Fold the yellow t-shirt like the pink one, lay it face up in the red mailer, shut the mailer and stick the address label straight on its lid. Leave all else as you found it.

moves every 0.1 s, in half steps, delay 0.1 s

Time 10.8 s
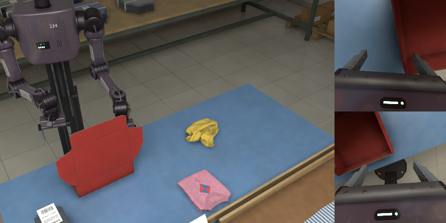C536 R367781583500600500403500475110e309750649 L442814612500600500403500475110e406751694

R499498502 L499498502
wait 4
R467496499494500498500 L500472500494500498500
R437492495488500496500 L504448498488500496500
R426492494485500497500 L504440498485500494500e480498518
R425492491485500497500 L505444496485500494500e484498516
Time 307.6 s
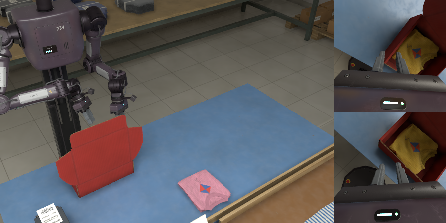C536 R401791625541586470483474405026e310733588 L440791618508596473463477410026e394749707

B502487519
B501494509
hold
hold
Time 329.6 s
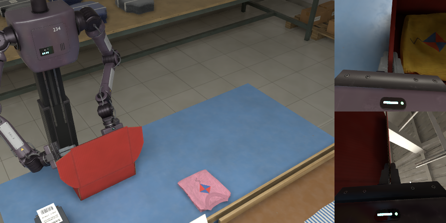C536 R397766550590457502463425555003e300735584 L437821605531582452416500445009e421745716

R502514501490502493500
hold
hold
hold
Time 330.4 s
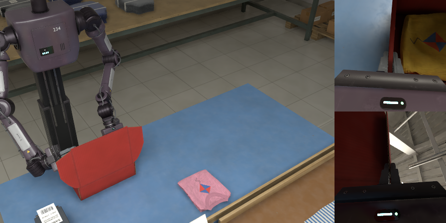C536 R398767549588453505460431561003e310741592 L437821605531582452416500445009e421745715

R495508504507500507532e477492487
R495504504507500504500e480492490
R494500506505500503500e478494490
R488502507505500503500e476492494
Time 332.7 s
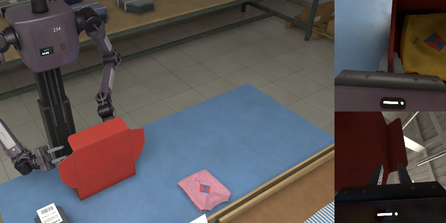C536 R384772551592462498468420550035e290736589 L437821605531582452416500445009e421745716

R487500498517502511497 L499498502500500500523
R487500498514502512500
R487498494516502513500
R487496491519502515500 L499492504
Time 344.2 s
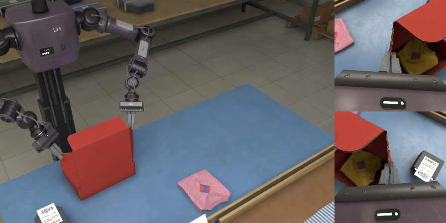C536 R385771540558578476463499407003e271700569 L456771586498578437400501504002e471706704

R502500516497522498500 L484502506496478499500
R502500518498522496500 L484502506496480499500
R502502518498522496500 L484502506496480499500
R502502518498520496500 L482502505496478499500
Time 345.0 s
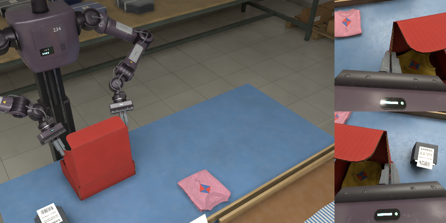C536 R386772546550573453434498425003e273706571 L450772587523573435405503470002e468712705

R502504518495520492500 L482506505491480499500e492516490
R502504518495520492500 L481506507491480499500
R501504520494518491500 L481506507491482499500
R500506522494518491500 L481508507489482498500
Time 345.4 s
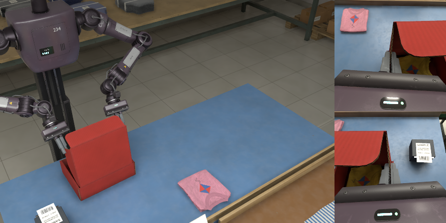C536 R386773550545569443422499438003e276710572 L446773589534569436411502454002e466714703

R500508522492516490500 L480510509488484497500
R500510522489512491500 L482512510488488497500
R499510521489510491500e570486467 L482512512489490495500
R497512522490510489500 L482514512489490495500
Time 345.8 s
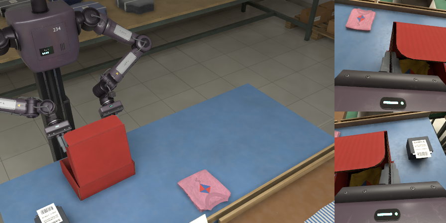C536 R386775554541562433414501449003e284710568 L443774590544562435418499443002e467715695

R495514523489506491500 L482516512487492494500
R492514519488502492500 L486516515487496494500e488512449
R494510513490500493500e560510499 L490514512490500493500e490510472
R496506509493500496500e532518506 L493510507493502496500e490514493
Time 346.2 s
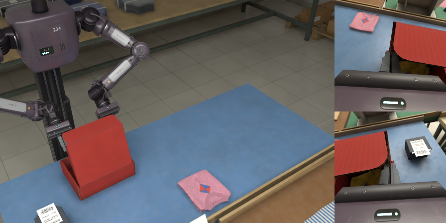C536 R384778558541554426411504454003e304707562 L440777593551553433422496438002e464718682

R501506517497498498500e510528514 L493508507495500497500e490516501
R514506530501496496500e462566540 L493508507497500498500e489514502
R509504523499498494500e415594569 L494506506497500498500e490514505
R487500498491500499500e408578571 L492504505498502496500
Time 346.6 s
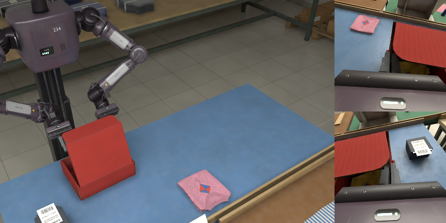C536 R385780561543550425412506454004e306716566 L439779595553549431422496437003e462722681

R486498493e445534541 L492500502498504496500
R496496495497498501500e480504509
hold
hold
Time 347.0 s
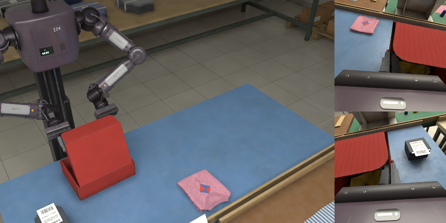C536 R383780560542547423411505454003e294726576 L438780596553547430422496438002e461723681

hold
hold
R497496505
R497494505
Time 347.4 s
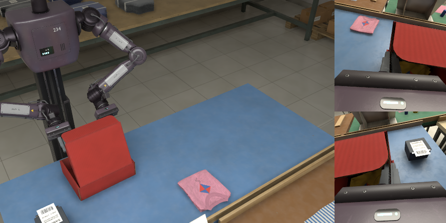C536 R383780560542548423411504454003e293726576 L438780596553548430422496438002e461723681

hold
hold
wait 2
R499500504498500499500 L496502502498500499500
R496506509492500495500e491524525 L493508507493500496500e479530525
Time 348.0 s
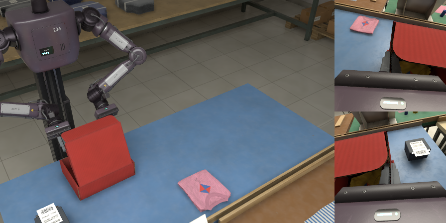C536 R383780560542548423411504454003e293726576 L438780596553547430422496438002e461723681

R491514518487500491500e475542553 L488516514487500491500e459552552
R487518523485500490500e472544561 L486520522485500490500e452552555
R489518521485500490500e477538557 L486522522485500490500e455544547
R488520518485500490500e483532551 L488524518485500490500e455538540
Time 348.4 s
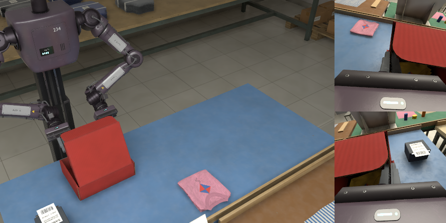C536 R381782563544539419411505454003e290733585 L436782598555539426422495438002e454732690

R489522517483500489500e489528550 L490524515485500490500e457532534
R490524515485500490500e493526548 L490524515485500490500e455528528
R492522516487500491500e497522546 L490524515487500491500e456526524
R492522516487498491500e498520544 L490524515487500491500e456524519
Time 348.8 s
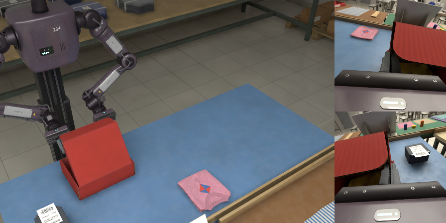C536 R379787566547525415412507453003e287740597 L434787601558525422421494439002e444739697

R493522514487498491500e502520542 L491524513487500491500e457522515
R494520513487500491500e507518540 L492524512488500492500e457520510
R492520512488500492500e509518542 L492522512488500492500e456520509
R493520510488500492500e510516540 L493522510488500492500e455518507
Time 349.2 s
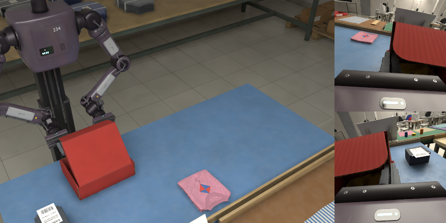C536 R378792569549512413413507452003e288745606 L433792604559512420421493440002e435744701

R493520510488500492500e515514539 L493522510490500493500e455516504
R496518509490500493500e517514540 L495520508490500493500e454514501
R496516509492500495500e516512537 L495520508490500493500e458514499
R497510508495500497500 L496512507
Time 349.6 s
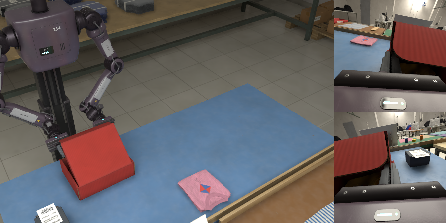C536 R376797570549501413413508451003e291748616 L432797606560501420420492441002e425747702

hold
L497502501
hold
hold
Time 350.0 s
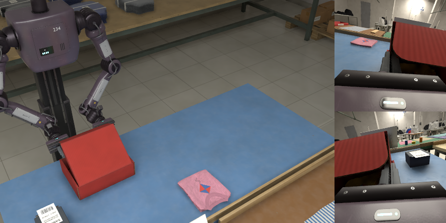C536 R376798571549499413413508451003e292749619 L431798606560498420420492441002e422748702

hold
R499498502500498500507
R497498501499498502513e492498505
R497498501499498502500e489498510
R499500502499498502522e490500508
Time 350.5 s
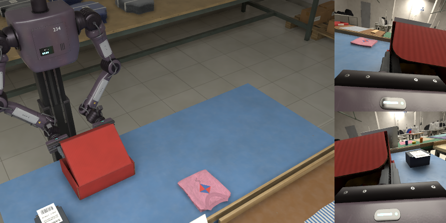C536 R376798571549498413413508451003e292749619 L431798606560498420420492441002e421748702

R499498502499498502500e492500505
R496498502499498502500e491498506
R490500512498498503500e485498516
R482500524498498503500e479496525
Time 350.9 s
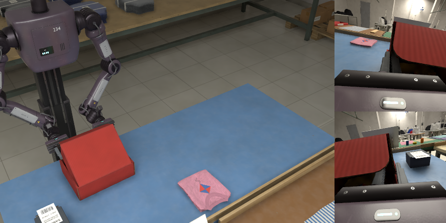C536 R376798571551498414414506449025e290748621 L431799606559498419420492441002e422748702

R479500532498496503500e475494527
R479500529498496503500e472492525
R481500519501490510500e457486508
R483498508503484517503e440474482
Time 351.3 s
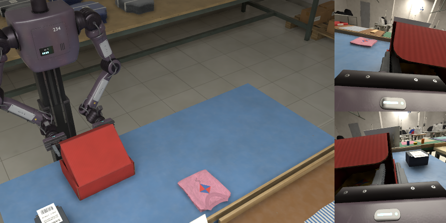C536 R372798577553499415415503447025e285747626 L431799606559498419420492441002e422748702

R481492497506480520500e434466462
R476488494505480522505e433458449
R472484491505480522500
R471482490504480519500
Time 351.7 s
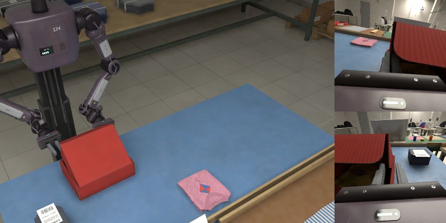C536 R367797577563510423423493436030e270740619 L431799606559498420420492441002e422748702

R469480489504480519500
R469478489506480520504
R473476490506480520500
R478476490503482521500
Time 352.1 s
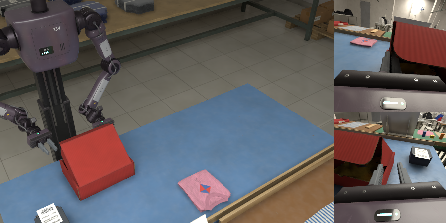C536 R360793574571524434436484425034e258727607 L431799606559498420420492441002e422748702

R483478496503482521500
R490478501506480520504
R498478503506480520500
R504476505506480520503
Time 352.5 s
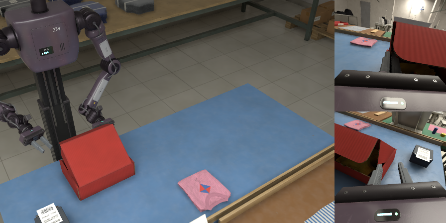C536 R357788572575538446451478416038e251711597 L431799606559498420420492441002e422748702

R508474505505480522500
R510474507505480522503
R512472508504480519500
R516470508506480520503
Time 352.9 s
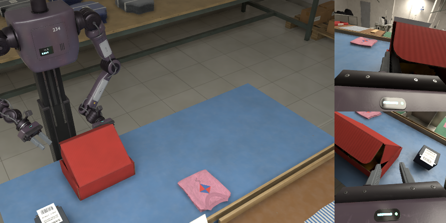C536 R358783573575553460468475409044e249699591 L431799606559498420420492441002e422748702

R519470508506480520500
R521470509505480522503
R522472510505480522500
R522476510506480520503
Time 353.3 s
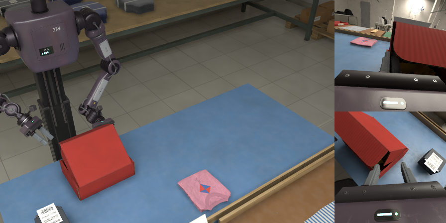C536 R362777574570566473487475404050e249690587 L431799606559498420420492441002e422748702

R523480508506480520500
R524484511505480522500
R524490511505480522500
R526496512506480523505
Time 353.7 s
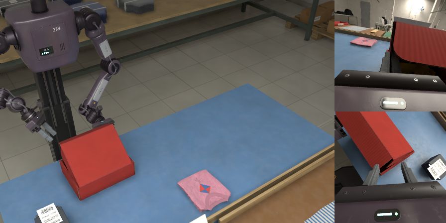C536 R367772576562577486505478403053e252693584 L431799606559498420420492441002e422748702

R532500514506480523500
R538504515505480522500
R549508520505480522500
R558510524505480522503
